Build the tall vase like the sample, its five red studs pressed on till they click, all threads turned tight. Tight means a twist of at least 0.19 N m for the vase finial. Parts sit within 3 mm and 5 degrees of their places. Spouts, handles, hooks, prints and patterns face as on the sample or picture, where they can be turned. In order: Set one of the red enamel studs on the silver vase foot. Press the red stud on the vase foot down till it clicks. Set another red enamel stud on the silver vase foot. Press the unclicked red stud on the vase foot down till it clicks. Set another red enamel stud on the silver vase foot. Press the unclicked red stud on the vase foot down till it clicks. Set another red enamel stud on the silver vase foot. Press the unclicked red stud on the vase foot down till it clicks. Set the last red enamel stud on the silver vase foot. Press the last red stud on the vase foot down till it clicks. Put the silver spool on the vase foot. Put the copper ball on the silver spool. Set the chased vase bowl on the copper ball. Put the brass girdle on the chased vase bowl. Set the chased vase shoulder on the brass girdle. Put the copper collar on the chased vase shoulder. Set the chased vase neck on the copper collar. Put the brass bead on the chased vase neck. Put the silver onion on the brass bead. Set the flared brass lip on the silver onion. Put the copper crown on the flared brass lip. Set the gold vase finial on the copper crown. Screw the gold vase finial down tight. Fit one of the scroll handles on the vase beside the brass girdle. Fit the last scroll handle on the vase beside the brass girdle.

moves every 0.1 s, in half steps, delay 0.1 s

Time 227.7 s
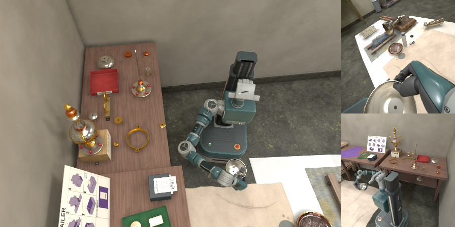C559 R613887371535568564562535430000t515541624i521551626m505552625r488548621l473549609e527877413

R502460502e502462500
R502456502t506539477i497470483m499492496r501495497e500456500
R502456502e500458500
R502456500e500460500
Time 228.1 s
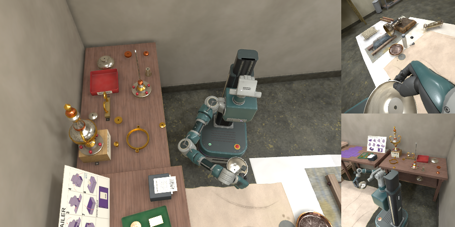C559 R613878371535568564562535430000t515541624i521551626m505552625r488548621l473549609e527869413

R502462500e502464500
R500460502m501493497e500462500
R500462502e500464500
R502464502e500466500
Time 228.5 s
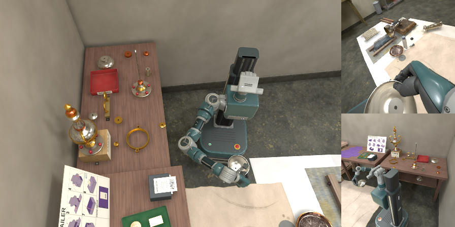C559 R613869371535568564562535430000t515541624i521551626m503552625r488548621l473549609e527858413

R502468500e502468500
R502462502e502464500
R502456502e500458500
R502460502e500462500
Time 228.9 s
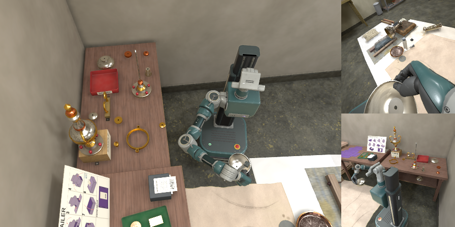C559 R613861371535568564562535430000t515541624i521551626m504552625r488548621l473549609e527850413

R500466500e500466500
R500466500e502468500
R502458502e502462500
R502454502i497470482r500496498e500456500
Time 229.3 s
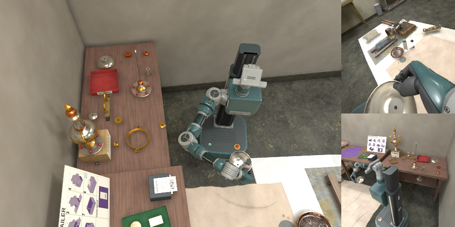C559 R613853371535568564562535430000t515541624i521551626m504552625r488548621l473549609e527843413

R502460502e500460500
R502462502e500464500
R502466502e502468500
R502460502e500462500
